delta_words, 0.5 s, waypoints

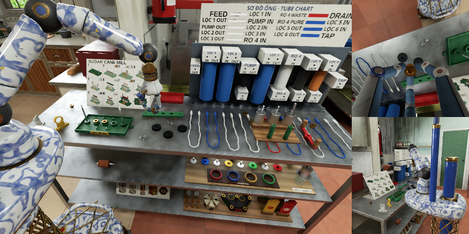R -100 461 688, 2 100 0, -59 1 81, 22, tips 0 -20 146, 16 10 147, -16 9 146. Base. Camera 649, 0 59 80, 100 0 0

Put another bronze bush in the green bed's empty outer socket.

R left 188 down 6 away 78 ccw 14 close 15t500510496i487492494m512492494 B500500500
